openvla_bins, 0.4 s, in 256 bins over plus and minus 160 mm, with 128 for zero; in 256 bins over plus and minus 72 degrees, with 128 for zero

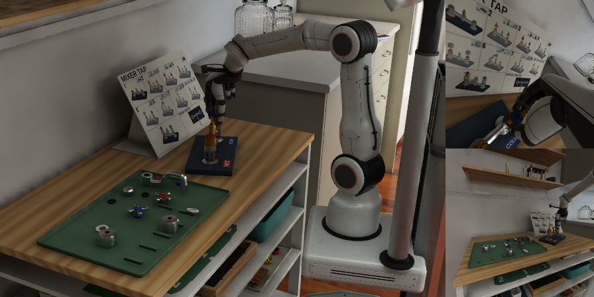R -21 -114 2120, -2 92 40, -37 -37 85, 25, tips 21 41 177, 33 89 178, 9 85 178, -15 61 79, -31 60 72. Base. Camera 857, 1 -92 -40

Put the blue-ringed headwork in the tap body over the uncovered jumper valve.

128 128 128 128 186 153 19 128 128 128 128 128 128 128 128 128 128 128 128 128 128 128 128 128 128
